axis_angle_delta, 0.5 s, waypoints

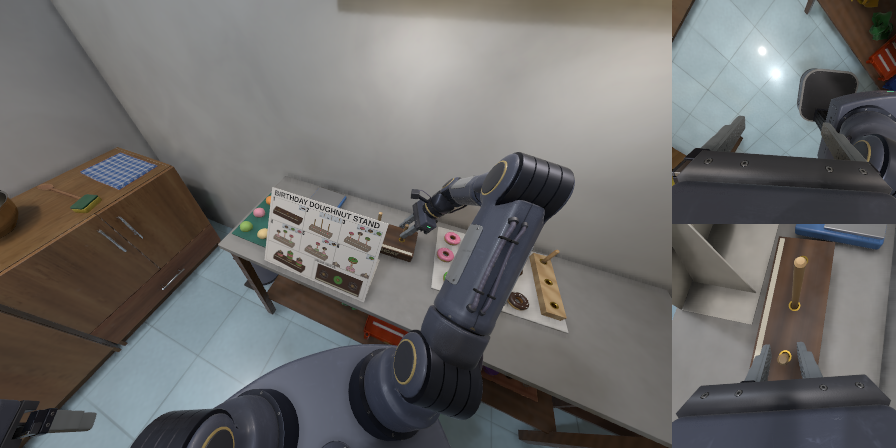R 481 -395 899, 19 46 -87, 92 -38 0, 36. L 141 401 1086, 0 0 -100, 0 -100 0, 110. Base. Camera 47 -21 1531, 63 -17 -76, -26 -96 0

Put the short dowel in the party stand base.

right position: -3.3 -6.9 5.5; rotation: -0.01 -0.02 -1.00 15.6
left position: 0.0 0.0 0.0; rotation: -0.37 -0.93 -0.02 0.1
base: 0.0 0.0 0.0
